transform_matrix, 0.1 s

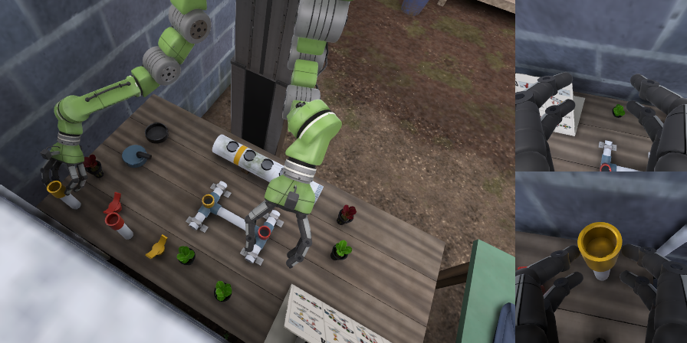R 658 -341 918, 72 13 -68, 18 -98 0, 47, tips 18 -31 147, 18 32 147, -18 32 147, -18 -32 147. L 604 347 1249, 78 12 -62, 15 -99 0, 66, tips 18 41 147, 18 -41 147, -18 -41 146, -18 41 147. Base. Camera 771 351 1825, -46 -17 -87, -47 88 8
right matrix: 0.673 0.176 0.719 0.658 0.118 -0.984 0.131 -0.341 0.731 -0.003 -0.683 0.918; gripper: 0.047; thumb: 0.018 -0.031 0.147; index: 0.018 0.032 0.147; middle: -0.018 0.032 0.147; ring: -0.018 -0.032 0.147
left matrix: 0.611 0.151 0.777 0.604 0.092 -0.989 0.119 0.347 0.786 -0.002 -0.618 1.249; gripper: 0.066; thumb: 0.018 0.041 0.147; index: 0.018 -0.041 0.147; middle: -0.018 -0.041 0.146; ring: -0.018 0.041 0.147
base: 0.000 0.000 0.000

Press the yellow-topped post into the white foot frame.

right matrix: 0.673 0.175 0.719 0.658 0.118 -0.984 0.130 -0.341 0.730 -0.003 -0.683 0.918; gripper: 0.039; thumb: 0.018 -0.026 0.147; index: 0.018 0.026 0.147; middle: -0.018 0.026 0.147; ring: -0.018 -0.026 0.147
left matrix: 0.611 0.151 0.777 0.605 0.092 -0.989 0.119 0.347 0.786 -0.001 -0.618 1.249; middle: -0.018 -0.042 0.147
